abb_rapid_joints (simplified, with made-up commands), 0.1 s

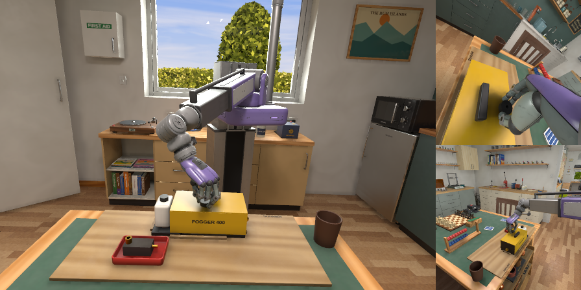R joints 43 78 192 37 -79 -95, 601 -357 416, -1 0 -100, 71 71 -1, 22, tips 15 28 121, 24 64 123, 6 65 123, -8 30 75, -17 31 66. Torso joints 706. Base. Camera 1175 -511 758, -92 29 -28, 29 96 5
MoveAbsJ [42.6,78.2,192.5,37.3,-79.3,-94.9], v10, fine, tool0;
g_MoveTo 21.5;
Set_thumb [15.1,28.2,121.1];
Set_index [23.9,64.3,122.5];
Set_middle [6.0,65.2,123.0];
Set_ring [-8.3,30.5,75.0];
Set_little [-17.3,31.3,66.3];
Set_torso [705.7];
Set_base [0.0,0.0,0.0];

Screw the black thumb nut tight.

MoveAbsJ [41.9,77.1,138.8,35.6,-61.1,-71.8], v1500, fine, tool0;
g_MoveTo 6.8;
Set_thumb [16.5,45.8,115.2];
Set_index [22.5,55.6,120.6];
Set_middle [6.0,53.2,118.1];
Set_ring [-8.4,29.7,71.8];
Set_little [-16.4,31.0,63.2];
Set_base [-0.1,0.0,0.0];
